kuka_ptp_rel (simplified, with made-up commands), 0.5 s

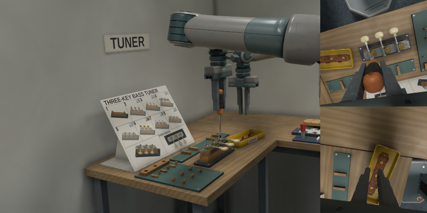R joints 82 73 -89 121 -96 85 -34, 475 -414 127, 0 0 -100, -99 14 0, 18. L joints 99 -5 -98 90 98 -82 -102, 509 -168 200, 1 0 -100, 27 96 0, 33. Torso joints 787. Base. Camera 67 1153 475, 47 -86 -19, -88 -46 -6

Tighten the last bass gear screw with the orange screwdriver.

R: PTP_REL {A1 0.01, A2 0.03, A3 0.01, A4 0.06, A5 -0.01, A6 0.01, A7 0.03}
L: PTP_REL {A1 -0.55, A2 0.03, A3 1.55, A4 -0.37, A5 -0.15, A6 -1.74, A7 -35.90}
L: GRIP(22.9)
